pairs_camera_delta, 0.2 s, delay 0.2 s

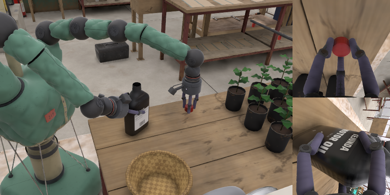R -49 42 1068, 54 4 84, -10 -99 12, 79. L 195 45 1181, 1 83 56, -76 -36 54, 38. Camera 1494, 2 -83 -56

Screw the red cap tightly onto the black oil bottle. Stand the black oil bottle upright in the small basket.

R: position x=+0 y=+0 z=+0 rotation rx=+0.0 ry=+0.0 rz=+0.1 grip=-5 | L: position x=-52 y=-60 z=-66 rotation rx=+0.2 ry=-12.8 rz=-7.9 grip=-8
